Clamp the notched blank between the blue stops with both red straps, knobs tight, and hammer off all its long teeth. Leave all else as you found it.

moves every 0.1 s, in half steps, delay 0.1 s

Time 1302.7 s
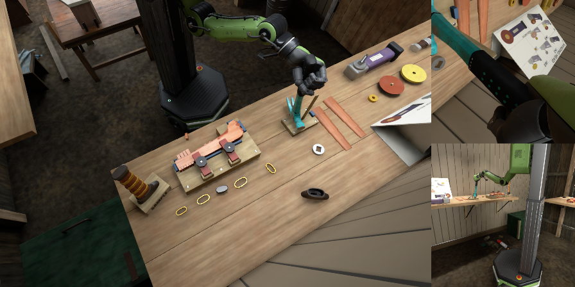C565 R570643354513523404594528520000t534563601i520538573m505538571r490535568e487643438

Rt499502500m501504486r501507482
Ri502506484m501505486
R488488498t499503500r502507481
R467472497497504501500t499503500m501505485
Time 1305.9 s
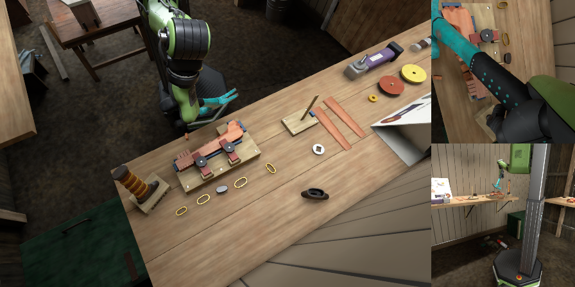C565 R468631331426567501560566455000t536565601i520537572m505536570r491534567e463603402

hold
B500500506
B500500520
R506494500 B500500539
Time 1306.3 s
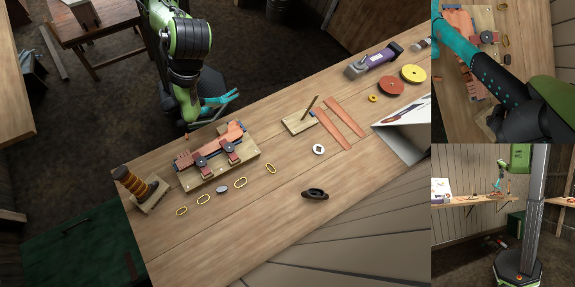C565 R472631331426568500561566456000t536565601i520537572m505536570r491534567e466603402

B500500554
R512494503 B500500560
B500500555
Rt498509495 B500500541
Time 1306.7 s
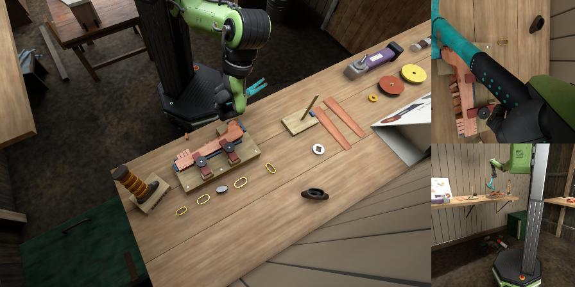C565 R505632336427567488567566467000t536565601i520537572m505536570r491534567e486603405

R497492498504500493500 B500500521
R496492495i501505480e501492498
R496492495t498509495e500486500
Re502478501
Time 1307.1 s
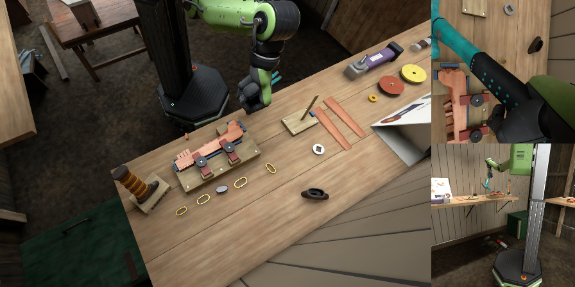C565 R511632338428568485569565469000t537565602i520537572m505536570r491534567e491605406

Rr500508480e502480501
Re503480502
Re503480502
R503494499507500497500t497509493e502480501
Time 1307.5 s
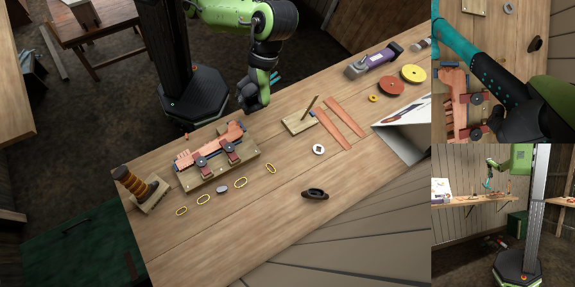C565 R511631338428568485569565469000t537565603i520537572m505536570r491534567e490604406

Re502482501
Re502484501
Re502486501
R501494503
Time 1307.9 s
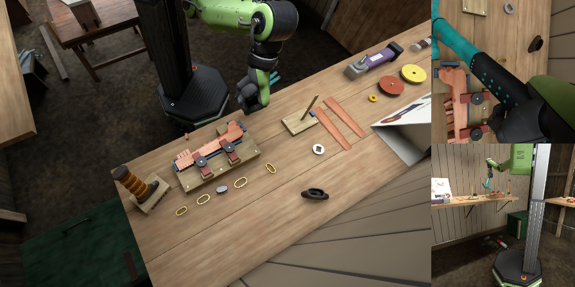C565 R511631338428568485569566469000t536566601i520537572m505536570r491534567e490604406

Ri502505480
R498496496504500498500e497486501
R485504483502496501500m502505481e489490498
R466514472500492504500e480496494
